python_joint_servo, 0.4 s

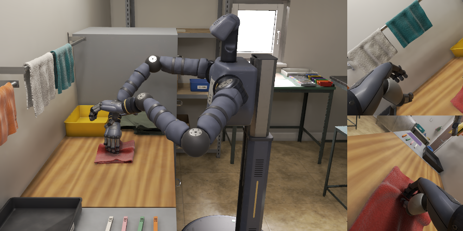R joints 97 13 -136 70 -10 33 94, 567 -5 18, 0 4 -100, 0 100 4, 4, tips 18 44 120, 20 63 125, 4 63 125, -13 60 122, -27 60 109. L joints 58 59 -57 123 24 -53 58, 597 191 242, 55 -14 -83, -80 20 -56, 44, tips 15 -17 124, 21 -76 125, 4 -77 126, -13 -77 122, -28 -79 109. Torso joints 669. Base. Camera 330 1514 731, -2 -94 -33, -100 2 1
right.servo_j([1.688, 0.220, -2.376, 1.223, -0.179, 0.581, 1.643])
right.gripper.move(0.004)
right.move_thumb(0.018, 0.044, 0.120)
right.move_index(0.020, 0.063, 0.125)
right.move_middle(0.004, 0.063, 0.125)
right.move_ring(-0.013, 0.060, 0.122)
right.move_little(-0.027, 0.060, 0.109)
left.servo_j([1.018, 1.031, -1.000, 2.140, 0.423, -0.931, 1.007])
left.gripper.move(0.044)
left.move_thumb(0.015, -0.017, 0.124)
left.move_index(0.021, -0.076, 0.125)
left.move_middle(0.004, -0.077, 0.126)
left.move_ring(-0.013, -0.077, 0.122)
left.move_little(-0.028, -0.079, 0.109)
torso.move(0.669)
base.move(0.000, 0.000, 0.000)

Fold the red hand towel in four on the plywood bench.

right.servo_j([1.688, 0.215, -2.381, 1.218, -0.180, 0.584, 1.647])
right.gripper.move(0.000)
right.move_thumb(0.019, 0.066, 0.109)
right.move_index(0.020, 0.044, 0.118)
right.move_middle(0.005, 0.053, 0.122)
right.move_ring(-0.013, 0.057, 0.122)
right.move_little(-0.028, 0.060, 0.109)
left.servo_j([1.019, 1.029, -1.001, 2.137, 0.424, -0.930, 1.005])
left.move_thumb(0.015, -0.018, 0.124)
left.move_middle(0.004, -0.077, 0.125)
